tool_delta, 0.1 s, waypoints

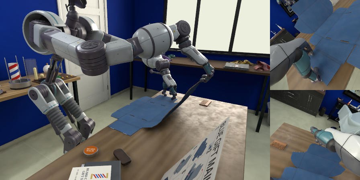R 313 233 876, -2 98 21, 75 15 -65, 0, tips 83 118 98, 34 101 129, 7 105 137. L 248 455 1140, 4 100 -6, -46 7 89, 38, tips 23 -16 134, 23 -95 140, 9 -55 93. Base. Camera 461, 0 33 94, 100 -1 0

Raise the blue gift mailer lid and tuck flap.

R499485496500500501500t500501500m500499500 L499503522495500499516t501506501i497482504m500500500 B500500500
